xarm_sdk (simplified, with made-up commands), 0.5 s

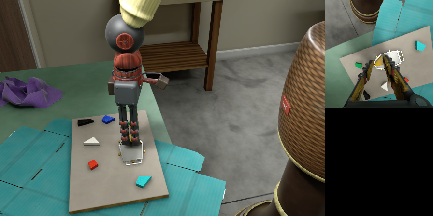R 616 82 46, 0 1 -100, 6 100 1, 36. Camera 516 671 584, 3 -79 -61, -100 -4 0
arm.set_servo_cartesian([616.1, 82.1, 46.2, 179.6, 0.2, 176.8])
arm.set_gripper_position(234)

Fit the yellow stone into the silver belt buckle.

arm.set_servo_cartesian([616.3, 83.3, 62.8, 183.3, 0.9, 178.4])
arm.set_gripper_position(253)
